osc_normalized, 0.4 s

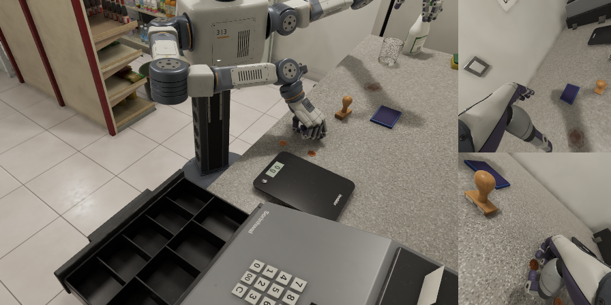R 511 86 -5, 0 0 -100, 86 51 0, 16, tips 17 25 106, 17 68 107, 6 44 74, -10 40 66, -21 39 60. L 397 483 294, 0 0 -100, -100 0 0, 96, tips 15 12 123, 21 -106 124, 4 -106 125, -13 -107 122, -28 -104 102. Base. Camera 1129 -456 626, -68 31 -67, 39 92 2

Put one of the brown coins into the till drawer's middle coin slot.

[0.000, 0.000, 0.000, 0.000, 0.000, 0.000, 0.84, 0.009, 0.036, -0.004, 0.005, -0.048, -0.002, 0.000, 0.000, 0.000, 0.000, 0.000, 0.000, 0.000, 0.000, 0.000, 0.000, 0.000, 0.000, 0.000, 0.000, 0.000, -1.00, 0.000, 0.000, 0.000, 0.000, 0.000, 0.000, 0.000, 0.000, 0.000, 0.000, 0.000, 0.000, 0.000, 0.000, 0.000, 0.000, 0.000, 0.000]
